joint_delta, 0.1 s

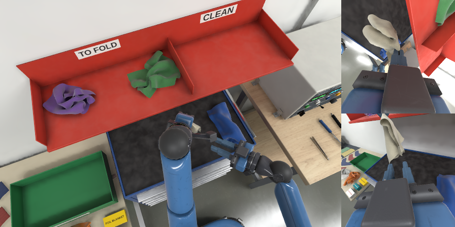R joints -2 -6 124 46 -54 -40, 551 -75 246, 77 60 -22, 61 -79 -1, 26. L joints -14 38 107 15 -108 74, 640 16 344, 49 -38 -79, 60 -51 62, 2. Torso joints 841. Base. Camera 390 156 991, 42 -14 -90, -37 -93 -2

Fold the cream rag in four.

R546545441607432409500 L500500499500500500498 B500500500
